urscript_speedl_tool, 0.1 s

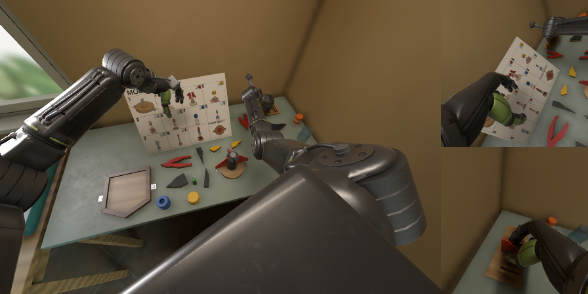R 232 627 695, 1 90 44, 98 -9 16, 23, tips 15 28 125, 24 66 125, 6 66 125, -10 40 66, -22 39 59. L -164 400 436, 0 100 -1, -30 -1 -95, 62, tips 15 -8 125, 24 -85 126, 7 -85 126, -10 -40 66, -22 -39 60. Base. Camera 674, 0 83 55, 100 0 0

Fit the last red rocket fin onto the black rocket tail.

speedl(in_tool([0.000, 0.000, 0.000, 0.00, 0.00, 0.00]), a=5) # right
rq_move(202) # right
set_thumb([0.000, 0.030, 0.000]) # right
set_index([0.000, -0.020, 0.000]) # right
set_middle([0.000, -0.025, 0.000]) # right
set_ring([0.000, 0.000, 0.000]) # right
set_little([0.000, 0.000, 0.000]) # right
speedl(in_tool([0.000, 0.000, 0.000, 0.00, 0.00, 0.00]), a=5) # left
rq_move(90) # left
set_thumb([0.000, 0.000, 0.000]) # left
set_index([0.000, 0.000, 0.000]) # left
set_middle([0.000, 0.000, 0.000]) # left
set_ring([0.000, 0.000, 0.000]) # left
set_little([0.000, 0.000, 0.000]) # left
set_base([0.000, 0.000, 0.00])
